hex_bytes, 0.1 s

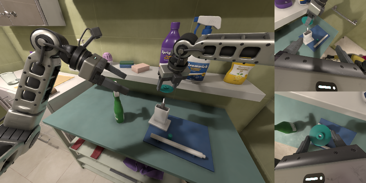R 142 247 411, -5 94 34, 99 0 16, 70. L -47 155 296, 82 57 9, 15 -6 -99, 110. Base. Camera 513, 0 55 84, 100 0 0

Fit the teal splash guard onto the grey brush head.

7CB807867800800800745800800800800800800000800800800
